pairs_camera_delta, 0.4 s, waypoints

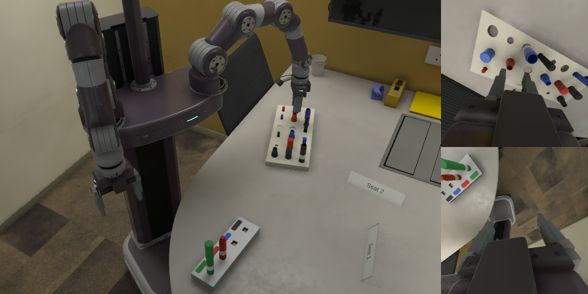R -269 148 1157, 1 76 65, -84 36 -40, 94. L 324 -175 1835, 2 76 65, 4 65 -76, 37. Base. Camera 1184, -1 -76 -65

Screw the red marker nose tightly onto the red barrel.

R: position x=+0 y=+0 z=+0 rotation rx=+0.0 ry=+0.0 rz=+0.0 | L: position x=+0 y=+7 z=+23 rotation rx=+1.0 ry=-2.5 rz=-2.2 | base forward=+0 left=+0 turn_left=+0.0
